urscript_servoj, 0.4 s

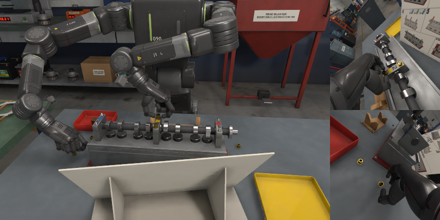R joints 73 55 -101 73 131 -57 -94, 451 -311 18, 0 1 -100, 0 100 1, 23, tips 16 21 106, 17 73 108, 7 43 74, -10 40 66, -22 39 59. L joints 91 -1 -102 82 88 -115 173, 414 8 158, 0 0 -100, 1 -100 0, 9, tips 18 -30 106, 18 -64 108, 6 -43 74, -10 -40 66, -21 -39 59. Torso joints 339. Base. Camera 1079 128 582, -86 -13 -50, -13 99 -2
servoj([1.2776, 0.9683, -1.7712, 1.2706, 2.2803, -0.9972, -1.6350]) # right
rq_move(195) # right
set_thumb([0.016, 0.021, 0.106]) # right
set_index([0.017, 0.073, 0.108]) # right
set_middle([0.007, 0.043, 0.074]) # right
set_ring([-0.010, 0.040, 0.066]) # right
set_little([-0.022, 0.039, 0.059]) # right
servoj([1.5874, -0.0189, -1.7833, 1.4311, 1.5272, -1.9988, 3.0148]) # left
rq_move(231) # left
set_thumb([0.018, -0.030, 0.106]) # left
set_index([0.018, -0.064, 0.108]) # left
set_middle([0.006, -0.043, 0.074]) # left
set_ring([-0.010, -0.040, 0.066]) # left
set_little([-0.021, -0.039, 0.059]) # left
set_torso([0.339])
set_base([0.000, 0.000, 0.0000])

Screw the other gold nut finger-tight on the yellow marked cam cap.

servoj([1.2793, 0.9698, -1.7703, 1.2707, 2.2808, -0.9990, -1.6361]) # right
rq_move(194) # right
set_little([-0.021, 0.040, 0.059]) # right
servoj([1.5891, -0.0216, -1.7823, 1.4283, 1.5289, -2.0010, 3.0144]) # left
rq_move(240) # left
set_thumb([0.018, -0.034, 0.106]) # left
set_index([0.018, -0.059, 0.108]) # left
set_little([-0.021, -0.039, 0.060]) # left
set_base([0.000, 0.000, 0.0003])
